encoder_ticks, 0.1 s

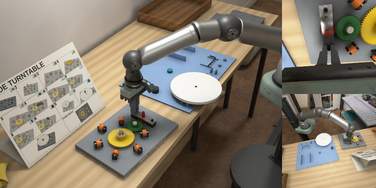R joints 13 61 -2 47 2 71 53, 722 -174 60, 0 0 -100, 93 38 0, 9. Torso joints 465. Base. Camera 1254 827 1003, -39 -69 -61, -87 50 -1
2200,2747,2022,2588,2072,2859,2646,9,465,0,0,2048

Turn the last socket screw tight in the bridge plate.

2176,2750,1959,2587,2131,2859,2958,0,465,0,0,2048
